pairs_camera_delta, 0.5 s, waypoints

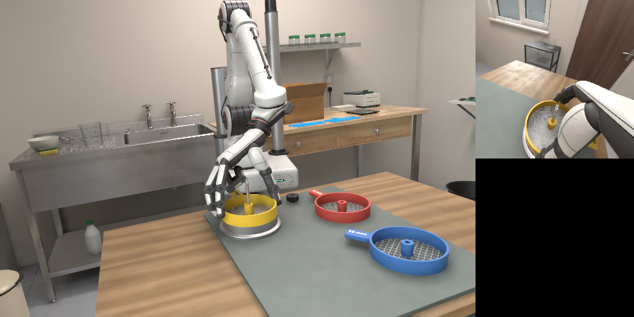R 26 112 815, 21 97 -13, -93 16 -32, 129, tips 22 -8 177, 34 142 178, 9 142 178, -14 61 79, -31 59 72. Base. Camera 379, -8 -96 -25

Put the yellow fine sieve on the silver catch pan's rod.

position x=+0 y=+0 z=+0 rotation rx=+0.2 ry=+0.0 rz=+0.0 grip=+7 thumb thumb_x=+0 thumb_y=-6 thumb_z=-1 index index_x=+0 index_y=+4 index_z=+0 middle middle_x=+0 middle_y=+5 middle_z=+0 ring ring_x=+0 ring_y=+0 ring_z=+1 little little_x=+1 little_y=+0 little_z=+1 | base forward=+0 left=+0 turn_left=+0.0
